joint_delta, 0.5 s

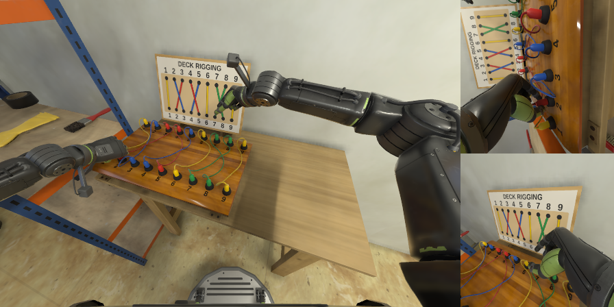R joints 97 27 -90 92 59 -46 104, 603 42 238, 13 70 -70, 99 -15 3, 16, tips 15 25 125, 15 68 125, 6 44 74, -10 40 66, -22 39 60. L joints 77 86 -90 109 58 -27 -29, 516 435 86, 57 45 -69, -58 81 5, 3, tips 16 -33 124, 18 -58 126, 6 -44 73, -10 -40 65, -21 -39 58. Torso joints 410. Base. Head 0 46. Camera 104 2 520, 69 0 -72, 0 -100 0

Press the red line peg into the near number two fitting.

R500500500500500500500499t500499500i500500500m500500500r500500500l500500500 L500499500500500499500497t504464481i506537478m500500494r500500494l500500495
